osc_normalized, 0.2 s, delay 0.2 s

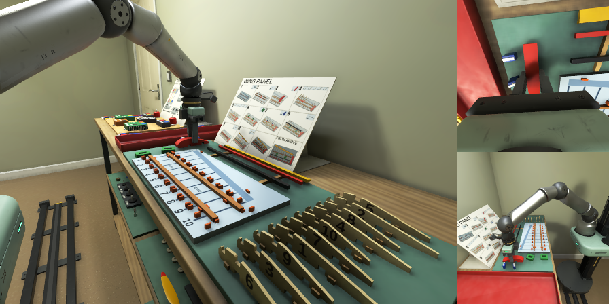R 618 326 43, 0 0 -100, -1 -100 0, 25. Camera 265 -420 250, 54 78 -30, 82 -57 1

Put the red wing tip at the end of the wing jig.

[-0.069, -0.195, 0.163, 0.000, 0.000, 0.000, 1.00]
